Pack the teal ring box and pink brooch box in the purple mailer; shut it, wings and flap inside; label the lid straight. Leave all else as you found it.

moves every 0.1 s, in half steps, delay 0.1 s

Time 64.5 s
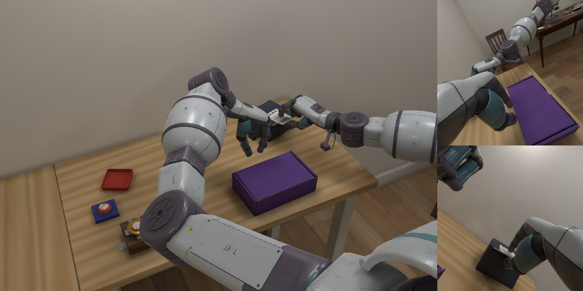C540 R552709533454571553453430554002t521545653i523581655m509554593e688667436 L521697484506599484411499455005t521460654i524423655m508445593e477655376

Rt500504500
Rt500504500
Rt500504500
Rt500501499i500497499
Rt500504498i501493499m500500497
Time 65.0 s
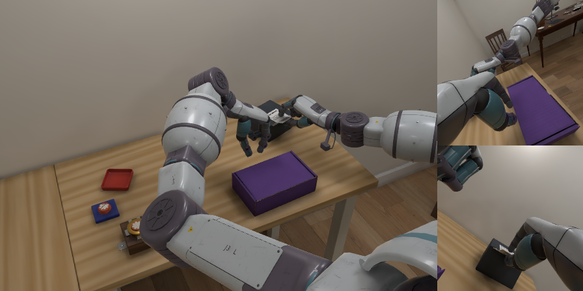C540 R552709533454571552453430554000t522551653i523581655m509554593e688667436 L521697484506599484411499455005t521460654i524423655m508445593e477655376

Rt499501500i500497500m499500500
Ri500498501m500500501
Rt500500501i500498501
Ri500496500
Ri501494500
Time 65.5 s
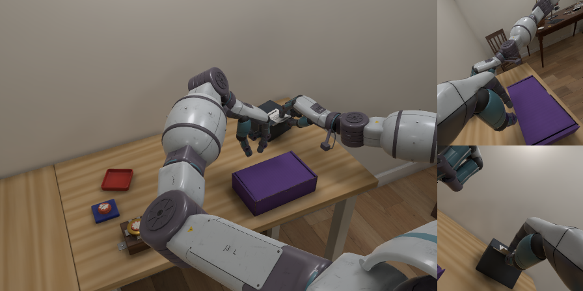C540 R552709533454571552453430554000t521552653i524575655m509554593e688667436 L521697484506599484411499455005t521460654i524423655m508445593e477655376

Ri501494500
Ri501495500
Rt500502499i500498499
R500500500t501506498i501494498m500500498
Rt501510497i502491497m500499496
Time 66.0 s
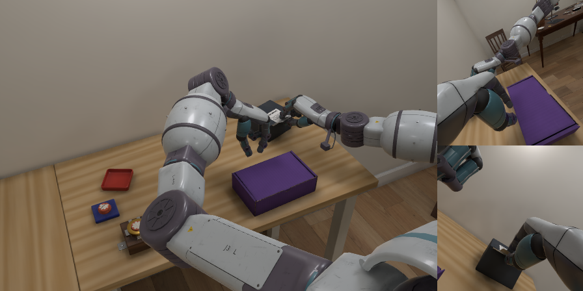C540 R552709533454571552453430554000t522552653i524572655m509554593e688667436 L521697484506598484411499455005t521460654i524423655m508445593e477655376

Rt501510497i502489497
Rm500500496
Ri501489496m500500496
Rm500500496
Rm500500496
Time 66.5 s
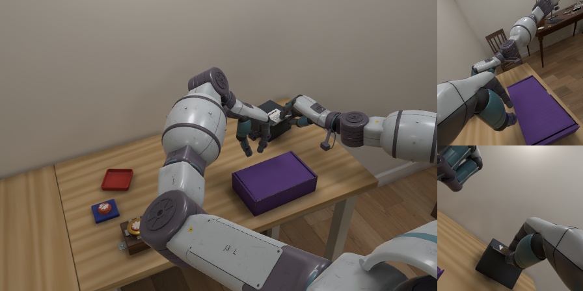C540 R552709533454571553453430554000t522554653i524571655m509554586e688667436 L521697484506598484411499455005t521460654i524423655m508445593e477655376

Rm500500496
R501496498m500500496
R501490498m500500496
R503480499
R503470499m500501498
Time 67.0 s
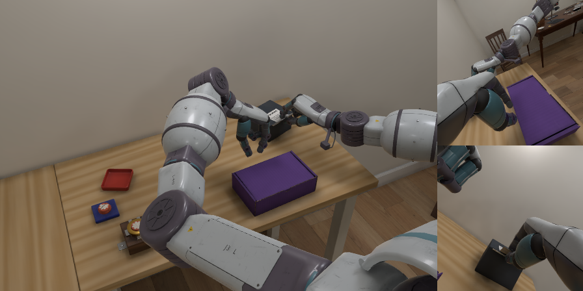C540 R552707533454571553453430554000t521555652i524570655m509554581e689665437 L521697485507598484411499455005t521460654i524423655m508445593e477655376

R500462500
R497454501m500502498
R500448500e512456518
R503440497e516450518
R501450483500502500500e517462511
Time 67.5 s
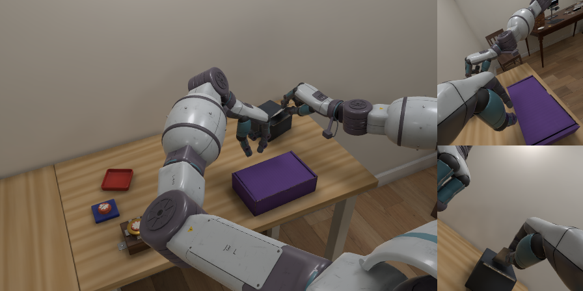C540 R552695533454571553453430554000t521555652i524570655m509556578e692656441 L521697485507598484411499455005t521460654i524423655m508445593e477655376

R494474458499506502500e510488502 L501500498
R484494435497512503500
R476500412497516503500
R471500399497516503500
R471502394498518504500e483536489
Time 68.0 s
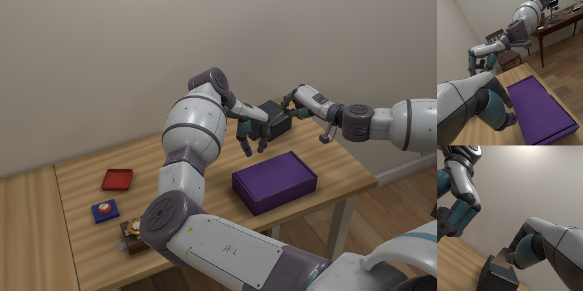C540 R548691515457571556461430560000t521555652i524570655m509556578e693659439 L521697484507598484411499455005t521460654i524423655m508445593e477655375

R471500394498518506500e473538491
R469502394498518506500e465544490
R471502394497518503500e456550486
R471500394497520503500e448552485
R470500396497520503500e442554484
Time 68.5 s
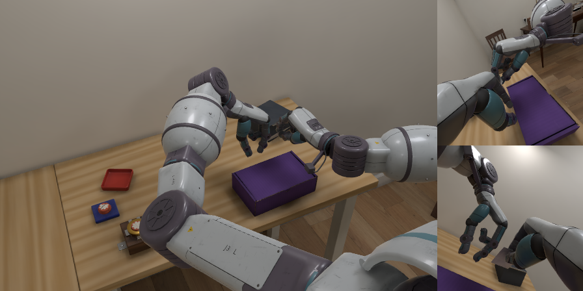C540 R541691487464571560475430567000t521555652i524570655m509556578e684670436 L521697484506599484411499455005t521460654i524423655m508445593e477654375

R470504401498518504500e438556482
R476512418498514504500e445550481
R486524451499510502500e465536481
R494528478e482522486
R499516493
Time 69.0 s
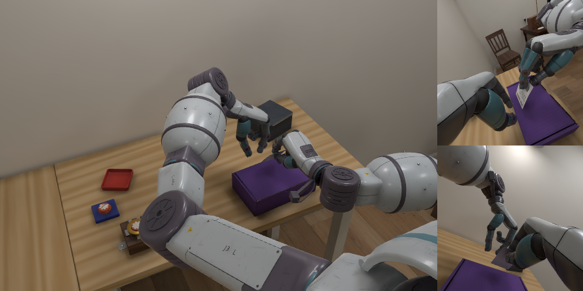C540 R537695470468571563484431570000t521555652i524570655m509556578e674681431 L521697484506599484411499455005t521460654i524423655m508445593e477654375

hold
hold
hold
R496510505500502500500 L518510499
R492520508 L535518495
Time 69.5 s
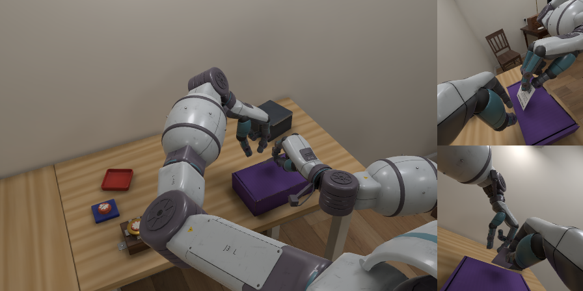C540 R536696470469571563484431570000t521555652i524570655m509556578e673681431 L522698484507599484411499455005t521460654i524423655m508445593e477655375

R494524504501502498500 L542524494
R500522500 L535520495
R503524493 L526520494
R505524487e505506493 L518518493
R505522487 L512518492
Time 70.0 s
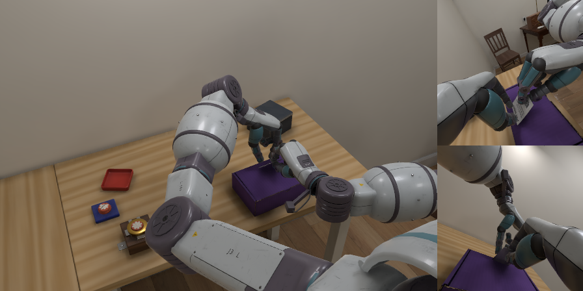C540 R536703469470571564484430570000t521555652i524570655m509556578e673684429 L530703483506599484411498455005t521460654i524423655m508445593e479659375

R505520489 L506518492
R504518491 L504520491
R504514491 L503516493e496502494
L502512496e497500497
L501510498e499502497
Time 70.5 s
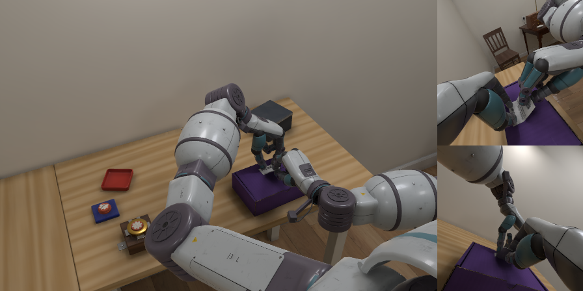C540 R538706467470571564484430570000t521554652i524570655m509556578e674685427 L532707481506599484411499455005t521460654i524424655m508445593e478661373

R500502500 L502514496
L502516494
L503518493t501500500
L504520491
L505522487i500499501
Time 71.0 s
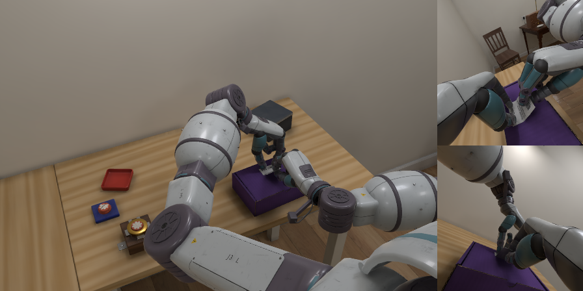C540 R538707467470571564484430570000t521554652i524570655m509556578e674686427 L532707480506599485411499455005t519461653i524424654m508445593e478661372

L505522487t504500500
L505522489
Lt506500500
Lt505500500
Li499497501
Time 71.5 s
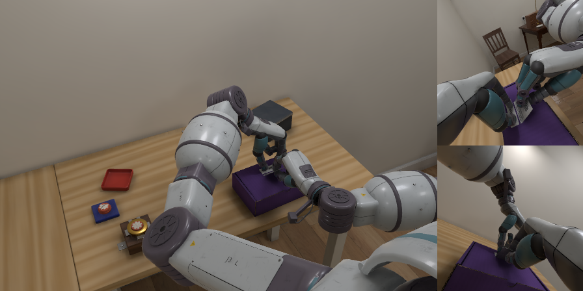C540 R538707467470571564484430570000t521554652i524570655m509556578e674686427 L533707479506599485411499455004t522460653i524426655m508445593e477662371

Rt501506498i501493498 Li499496501
Rt500502499i500498499
Rt500499500i500501500 Li499495501
Lt500501500
Rt500499500i500501500 Li499494501
Rt500499500i500501500
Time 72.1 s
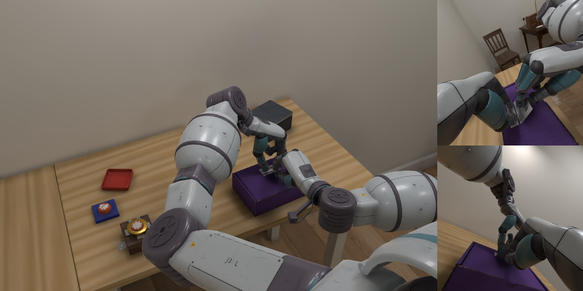C540 R538707467470571564484430570000t521553653i524571655m509556578e674686427 L533707479507599485411500455004t523460653i524425654m508445593e477662371

Rt500497500i499503500 Lt499501501
Rt500490500i499507500m500498503 Li499496501
Rt500485500m500499505 Lt499497500i500503500m500500498
Rt501485500i500504500m500499510 Lt499493498i501508498m500501496
Rt501489499i500501500
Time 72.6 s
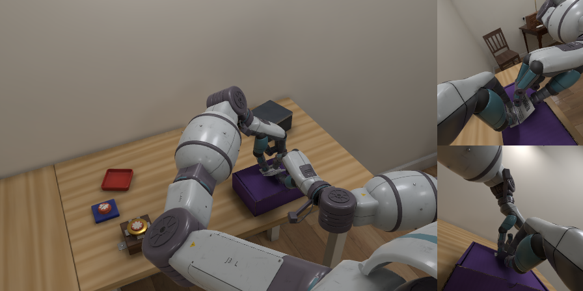C540 R538707467470571564484430570005t520541653i523578655m509555582e674686427 L533707479507599485411499455003t523459653i524425655m508445592e477662371

Ri500498500m500500504 Lt499495499i501505499m501500496
Rt501496500m500500503 Lt499500500i500499500m501500496
Rm500500503 Lt499502501i499496501m500500496
R501500498t501499501 Lt499503501i499495501m500500496
Rt501500501m500500503 Lt499504501m500500499
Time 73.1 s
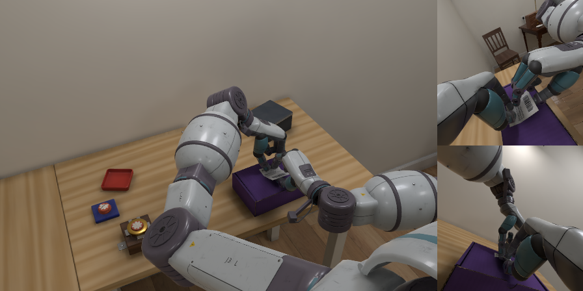C540 R538706467470571564484430570010t521535652i524576655m509554590e674686427 L533708479506599485411498455000t523454651i525431653m509446586e477662371

Rt501501501 Li499495501m500500501
Rt501502501 Lt499504501m500500503
Rt501502501 Li499495502m500500503
Rt501503501 Lt499503501i499497501
Lt500501501i500498501
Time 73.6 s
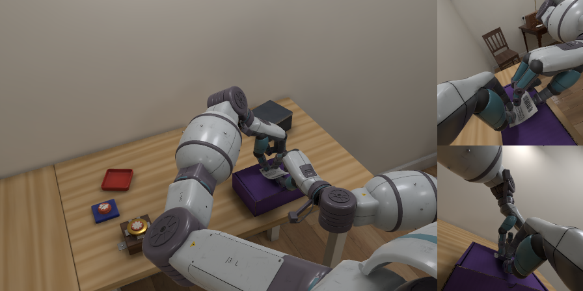C540 R538706466470571564484430570008t522537654i524576655m509554593e674686427 L533708479506599485411499455000t522455652i525429653m509446588e477662371

R500502500t500502500 Lt499502501m500500499
R500500500t500502500 Lt499503501i499497501
R500500500 Li499496501
R502500501 Lt499504501m500500501
R503500499
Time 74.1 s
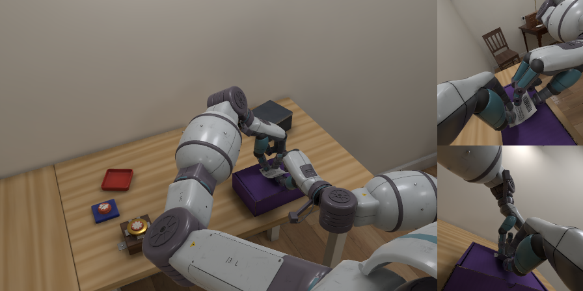C540 R538706466470571564484430570005t522540654i524576655m509554593e674686427 L533708479506599485411499455000t522455652i524429653m509446587e477662371

Rt499501499 Li499495501m500500502
R501498498
R502498496 Lm500500502
Rt498500499
R502498496 Lt499502501i500498501m499500500
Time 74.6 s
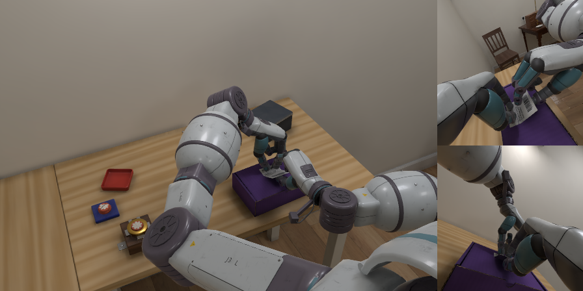C540 R538706466470571564484430570005t522540654i524576655m509554593e674686427 L533708479506599484411499455000t523455652i524429653m509446590e477662371

R503496497 Li500499501m500500498
Lt499501501m500500497
R502498496t498501499 Lt499502501m500500497
R502498496 Lt498503501i499497501
R502498496
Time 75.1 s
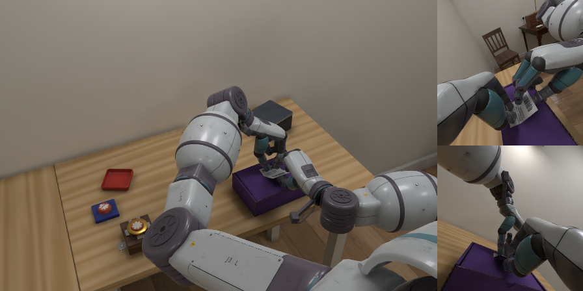C540 R539706466470571564484430570006t522539653i524576655m509554593e675686427 L533708479506599485411499455000t523455652i525429654m509446587e477662371

Rt498501500 Li499496501m500500501
Lt498504501m500500502
hold
Rt499501500 Lm500500502
Li499496501m500500502
R503500499
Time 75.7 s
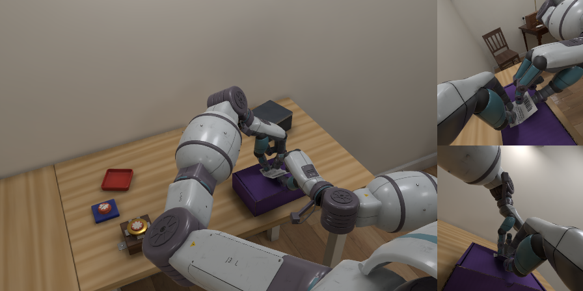C540 R539705465470571564484430570005t520540653i524576655m509554593e675686427 L533708479506599485411499455000t523455652i524429654m508446589e477662371

hold
Rt500500499 Lm500500501
R500500500t501500500
hold
hold
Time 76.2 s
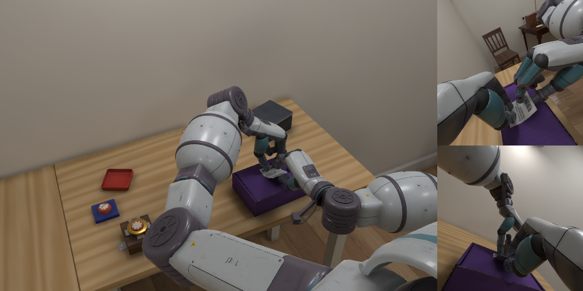C540 R539705464470571564484430570005t521540653i524576655m509554593e675686426 L533708479506599485411499455000t523455652i524429654m508446591e477662371

hold
hold
hold
R498504504
hold
R498504504
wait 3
R509494484e506496502 L498518499
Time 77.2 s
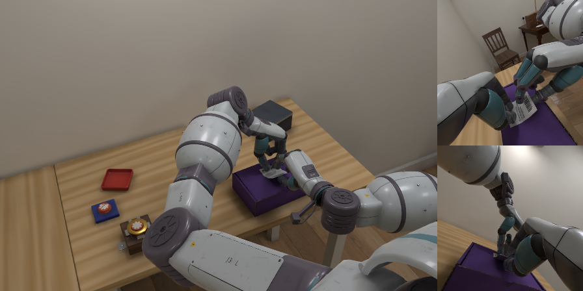C540 R539705465470571564484430570005t521540653i524576655m509554593e675686426 L533708479506599485411499455000t523455652i524429654m508446591e477662371

R519484465e513498499 L499516497
R528476453498500499500e522500494 L501516492
R535474454498498499500e530496495 L505514487
R552468474496492494500e559470505 L508514482
R571462502493484491500e592440513 L510514476
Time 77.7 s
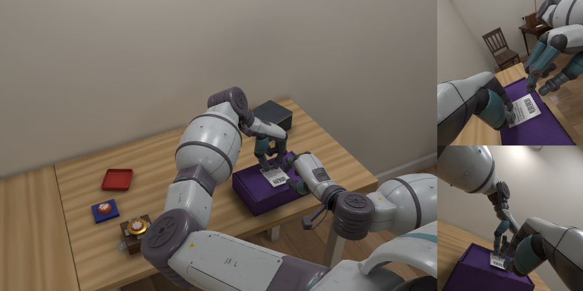C540 R546700455469572562483431571005t521540653i524576655m509554593e683683426 L534708477506599485411499455000t520455652i524427654m508446591e476663370

R584454522491480490500e617412517 L510514476
R590458529488476486500e628396511 L512514477
R591454532488476486500e630384501 L513514475
R591454532488476486500e628376491 L512514472
R590454534488476486500e622374478 L512514472
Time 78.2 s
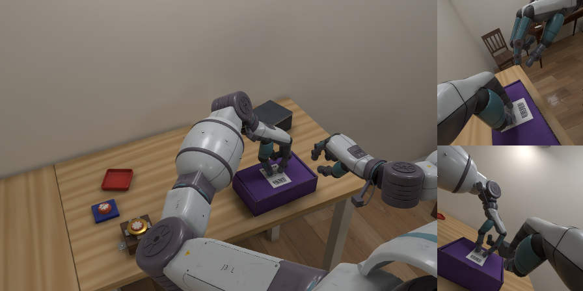C540 R568689460467580550462440570005t521540653i524576655m509554593e715656427 L536708472506599485411499455001t519457653i524426654m508446591e474664365

R586456532488476488500e612380467 L512514472
R571462528491480492500e586402465 L512514471
R551474519492486492500e560432471 L512514472
R525486513495492496500e529462484 L508514482
hold
